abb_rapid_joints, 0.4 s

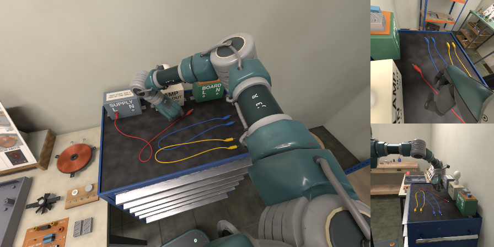R joints 94 23 -121 75 -90 90 15, 595 -181 1015, 36 -9 -93, -71 -67 -21, 13, tips 17 27 106, 17 66 107, 6 43 74, -10 40 66, -21 39 60. Torso joints 844. Base. Head -25 52. Camera 124 -34 1558, 56 -26 -79, -42 -91 0
MoveAbsJ [94.2,22.8,-121.0,74.7,-89.8,90.1,15.0], vmax, fine, tool0;
g_MoveTo 12.6;
Set_thumb [17.4,27.3,105.9];
Set_index [17.5,66.4,107.4];
Set_middle [6.5,43.5,74.3];
Set_ring [-9.6,40.3,65.9];
Set_little [-21.4,39.1,59.7];
Set_torso [843.9];
Set_base [0.0,0.0,0.0];
Set_head [-24.6,51.6];

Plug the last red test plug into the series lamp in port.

MoveAbsJ [90.4,24.5,-124.1,67.7,-90.1,92.3,12.9], vmax, fine, tool0;
g_MoveTo 12.2;
Set_thumb [17.4,27.1,105.9];
Set_index [17.0,67.0,107.2];
Set_middle [6.5,43.6,73.8];
Set_ring [-9.7,40.2,65.5];
Set_little [-21.2,39.2,59.8];
Set_base [0.1,0.0,0.0];
